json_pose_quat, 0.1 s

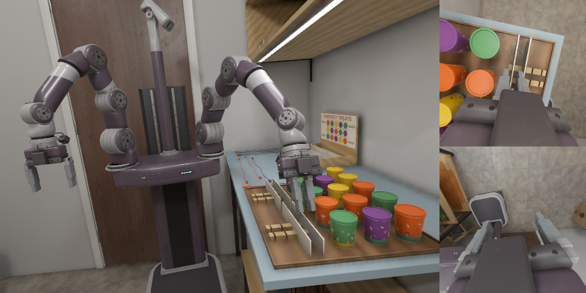R 275 -340 130, 0 0 -100, 0 -100 0, 94. L 552 353 75, 41 -5 -91, -13 -99 0, 18. Base. Camera 1031 80 347, -97 15 -20, 17 98 -8
{"right": {"position": [0.275, -0.340, 0.130], "rotation": [0.000, 1.000, 0.000, -0.001], "gripper": 0.094}, "left": {"position": [0.552, 0.353, 0.075], "rotation": [0.013, 0.975, -0.063, 0.211], "gripper": 0.018}, "base": [0.000, 0.000, 0.000]}

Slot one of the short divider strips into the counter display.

{"right": {"rotation": [0.000, 1.000, 0.000, 0.000]}, "left": {"position": [0.553, 0.352, 0.053], "rotation": [0.013, 0.976, -0.063, 0.210]}}
